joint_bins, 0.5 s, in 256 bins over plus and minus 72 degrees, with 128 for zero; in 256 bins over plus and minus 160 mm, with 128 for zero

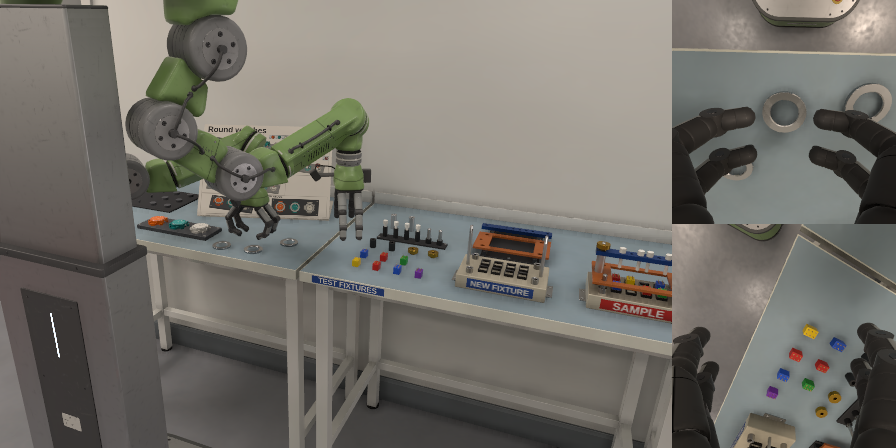R joints 30 -36 76 71 122 145 65, 372 -368 135, 0 0 -100, 89 46 0, 126, tips 18 -74 147, 18 74 147, -18 74 147, -18 -74 147. L joints -41 6 19 81 130 134 81, 404 -82 43, -1 0 -100, 0 100 0, 45, tips 18 30 130, 18 -31 131, -18 -31 130, -18 30 130. Torso joints 764. Base. Camera -806 -816 612, 87 35 -36, 38 -92 1

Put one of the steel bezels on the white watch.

128 128 128 128 128 128 128 255 128 128 128 128 128 128 128 128 128 128 128 128 128 129 125 127 131 123 132 92 128 128 128 128 128 128 128 128 128 128 128 128 128 128 128 128
